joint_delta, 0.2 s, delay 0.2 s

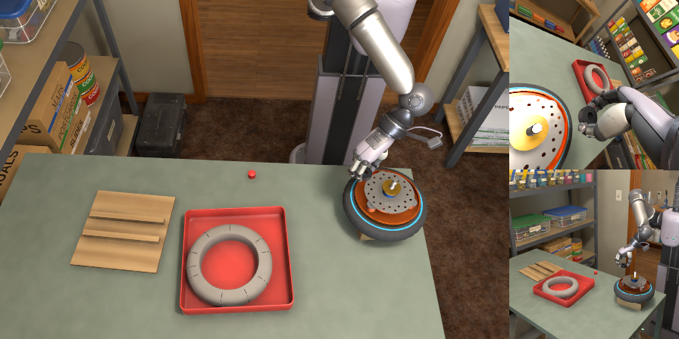R joints 133 5 37 87 106 71 -63, 559 -76 192, 1 0 -100, 55 -83 1, 27, tips 13 20 104, 19 59 105, 6 59 106, -8 36 47. Torso joints 829. Base. Camera 1128 -301 984, -58 -3 -81, -5 100 0

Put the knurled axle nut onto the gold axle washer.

R394339530199636713586485t502519495i499492498m500490497r500500500 B500500500
